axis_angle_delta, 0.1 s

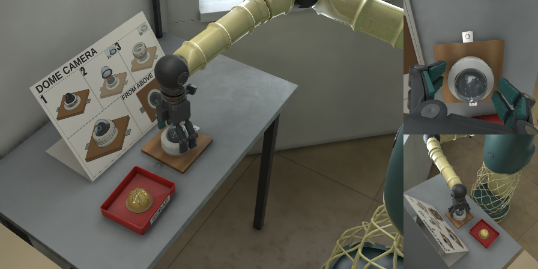R 737 197 45, 0 0 -100, -91 41 0, 102. Camera 191 935 1017, 37 -58 -73, -85 -52 -1

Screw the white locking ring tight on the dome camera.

position: 0.0 0.0 0.0; rotation: -0.01 -0.11 0.99 0.1; gripper: 8.3
